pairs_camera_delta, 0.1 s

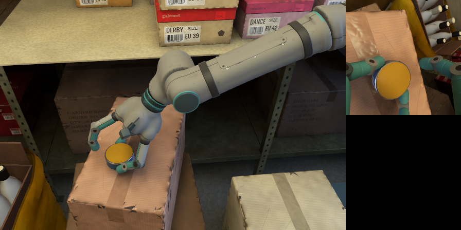R -158 95 790, -59 67 45, -53 -74 41, 79, tips 0 -51 179, 39 23 177, -43 27 178. Camera 1431, 0 -76 -65

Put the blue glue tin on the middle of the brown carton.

position x=+0 y=+0 z=+0 rotation rx=+0.1 ry=+0.0 rz=+0.0 grip=-18 thumb thumb_x=+0 thumb_y=+10 thumb_z=-1 index index_x=-5 index_y=-3 index_z=-1 middle middle_x=+9 middle_y=-9 middle_z=-2
